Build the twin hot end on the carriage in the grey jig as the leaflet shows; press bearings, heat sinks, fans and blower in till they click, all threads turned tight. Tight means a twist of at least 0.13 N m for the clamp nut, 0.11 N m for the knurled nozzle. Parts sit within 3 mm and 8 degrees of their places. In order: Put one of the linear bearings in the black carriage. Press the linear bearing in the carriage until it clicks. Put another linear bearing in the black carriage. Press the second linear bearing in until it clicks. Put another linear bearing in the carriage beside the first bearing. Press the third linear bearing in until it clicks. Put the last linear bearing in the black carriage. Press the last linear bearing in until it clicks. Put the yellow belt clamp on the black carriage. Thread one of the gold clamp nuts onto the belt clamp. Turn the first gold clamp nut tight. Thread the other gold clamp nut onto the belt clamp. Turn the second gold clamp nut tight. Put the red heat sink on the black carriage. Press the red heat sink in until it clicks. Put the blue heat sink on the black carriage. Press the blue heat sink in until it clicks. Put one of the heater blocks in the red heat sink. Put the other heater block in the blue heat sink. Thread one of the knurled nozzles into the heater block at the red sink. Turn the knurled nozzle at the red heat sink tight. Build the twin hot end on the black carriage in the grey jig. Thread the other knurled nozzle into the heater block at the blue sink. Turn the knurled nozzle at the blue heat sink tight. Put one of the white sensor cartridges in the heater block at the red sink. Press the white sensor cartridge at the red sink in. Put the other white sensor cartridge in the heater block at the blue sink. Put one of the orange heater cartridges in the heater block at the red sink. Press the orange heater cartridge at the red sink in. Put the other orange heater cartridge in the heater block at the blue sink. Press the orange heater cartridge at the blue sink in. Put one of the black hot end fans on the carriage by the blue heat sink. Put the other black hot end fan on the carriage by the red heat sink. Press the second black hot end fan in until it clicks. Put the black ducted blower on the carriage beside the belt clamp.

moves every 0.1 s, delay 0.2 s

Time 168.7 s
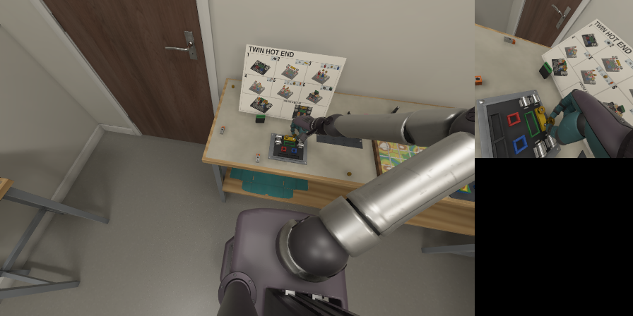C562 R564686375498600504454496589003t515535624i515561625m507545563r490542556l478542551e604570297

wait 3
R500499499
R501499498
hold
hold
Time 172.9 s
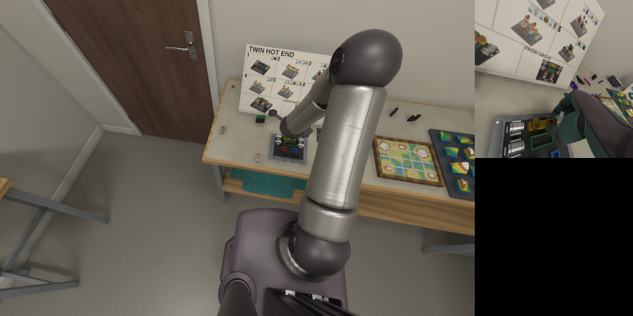C562 R564689375503600503574496567003t514535624i516561625m507545563r490542556l478542551e551557321

hold
hold
Rt503512496i502488496r500501500
Rt501504499i500496499r500501500
Rt500499500i500501500r500499500
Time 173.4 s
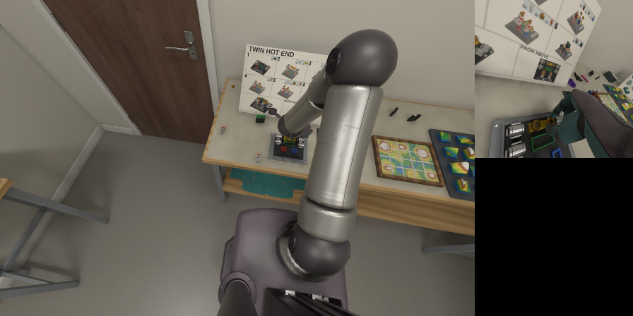C562 R564689375503600502576496565004t514535624i515562625m507545563r490543556l478542551e550557322

Rt500497500i500503500r500499500
Rt500496500i500504500
hold
Rt500496500i500501500m500500501
Ri500499500m500499505r500498503l500498504
Ri500499500m500499506r500499506l500499503
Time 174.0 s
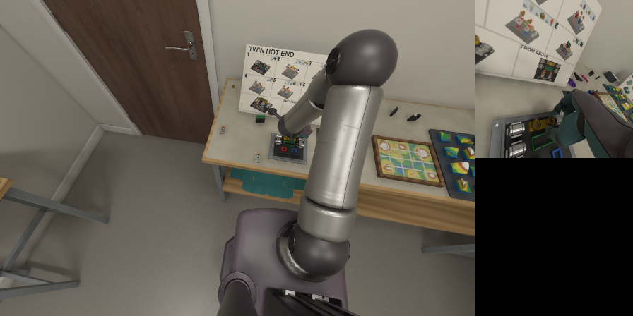C562 R564690375503600502576496565010t514531624i515566625m507545563r490542556l478542551e550557322

Rt501499500r500499505l501498506
Rm499500506
R501499500501494500500m499500505r500500502l501499504
R501499500501487500500m499500505r500500502
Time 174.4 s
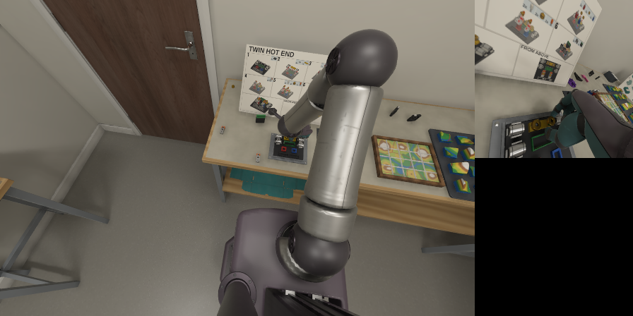C562 R564689375503600502576496565011t515529624i515565626m507543569r490540562l478540556e550557322

R501499499500482500500r500500502l500500502
R500499498500480500500r500500502
R501500498500480500500r500500502
R500500499501480500500
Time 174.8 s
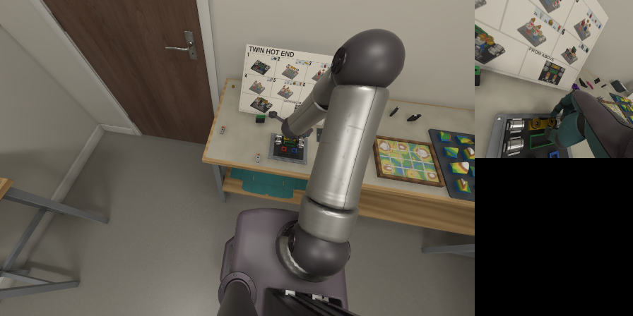C562 R564689375503600503565496576011t515528624i515565626m506543574r490540564l479539559e552556321

R501499499501481500500
R500499499501481500500
R501499499501481500500
R501499499501482500500
